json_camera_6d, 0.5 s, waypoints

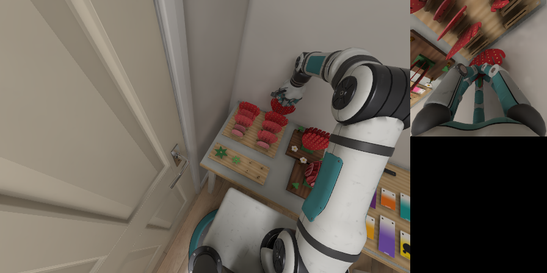R 396 -169 863, 8 39 92, 54 -79 29, 9, tips 0 -10 147, 9 -2 147, 7 12 147, -7 12 146, -9 -2 148. Base. Camera 831, 0 -50 -87
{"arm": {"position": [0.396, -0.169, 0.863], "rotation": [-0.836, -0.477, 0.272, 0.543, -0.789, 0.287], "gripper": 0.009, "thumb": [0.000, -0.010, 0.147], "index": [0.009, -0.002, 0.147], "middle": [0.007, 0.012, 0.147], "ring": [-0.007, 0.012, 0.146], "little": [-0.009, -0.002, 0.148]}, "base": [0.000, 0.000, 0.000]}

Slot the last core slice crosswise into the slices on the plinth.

{"arm": {"position": [0.437, -0.158, 0.777], "rotation": [-0.400, -0.810, 0.429, 0.914, -0.385, 0.125], "gripper": 0.000, "thumb": [0.000, -0.007, 0.145], "index": [0.005, 0.001, 0.144], "middle": [0.005, 0.007, 0.144], "ring": [-0.006, 0.008, 0.144], "little": [-0.004, 0.001, 0.144]}, "base": [0.000, 0.000, 0.000]}
